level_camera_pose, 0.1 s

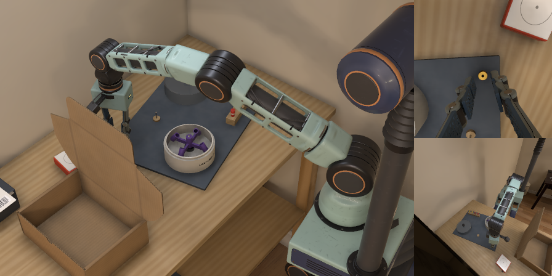R -263 1357 1369, 0 100 0, -97 0 25, 28. Base. Camera 1418, -1 71 71, 100 1 0
R434839592500600500403500525028 B500500500

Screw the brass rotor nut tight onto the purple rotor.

R434841592500600500403500525028
